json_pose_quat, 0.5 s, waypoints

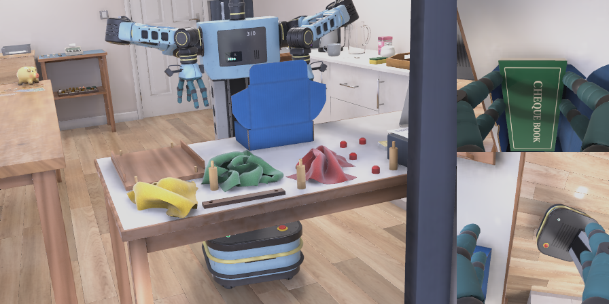R 393 -245 141, 0 0 -100, -93 -36 0, 112, tips 19 -66 131, 19 66 131, -19 66 131, -19 -66 131. L 507 121 117, 0 1 -100, 100 10 0, 64, tips 19 39 131, 19 -40 131, -19 -40 131, -19 40 131. Base. Camera 2247 -413 491, -95 14 -28, 17 98 -7
{"right": {"position": [0.393, -0.245, 0.141], "rotation": [0.000, -0.824, 0.567, 0.001], "gripper": 0.112, "thumb": [0.019, -0.066, 0.131], "index": [0.019, 0.066, 0.131], "middle": [-0.019, 0.066, 0.131], "ring": [-0.019, -0.066, 0.131]}, "left": {"position": [0.507, 0.121, 0.117], "rotation": [0.004, -0.671, -0.741, -0.004], "gripper": 0.064, "thumb": [0.019, 0.039, 0.131], "index": [0.019, -0.040, 0.131], "middle": [-0.019, -0.040, 0.131], "ring": [-0.019, 0.040, 0.131]}, "base": [0.000, 0.000, 0.000]}

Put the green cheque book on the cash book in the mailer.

{"right": {"rotation": [0.001, -0.824, 0.567, 0.002], "thumb": [0.019, -0.065, 0.131]}, "left": {"position": [0.519, 0.045, 0.105], "rotation": [-0.001, -0.668, -0.744, -0.001], "gripper": 0.049, "thumb": [0.019, 0.018, 0.127], "index": [0.019, -0.007, 0.123], "middle": [-0.019, -0.005, 0.123], "ring": [-0.019, 0.007, 0.123]}}
